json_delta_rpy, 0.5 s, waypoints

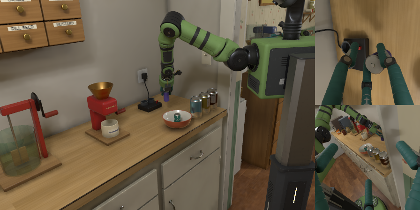R 434 -71 1282, -19 98 -7, 96 20 20, 102. L 412 505 1031, 60 3 -80, -34 -90 -29, 37. Camera -988 552 1511, 93 0 -37, -1 -100 -5

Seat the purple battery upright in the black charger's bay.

{"right": {"position": {"x": 0.1, "y": 0.1, "z": 0.0}}, "left": {"position": {"x": 54.6, "y": 124.9, "z": -0.9}, "rotation": {"roll": 0.4, "pitch": -0.1, "yaw": 21.1}, "grip": 0.25}}
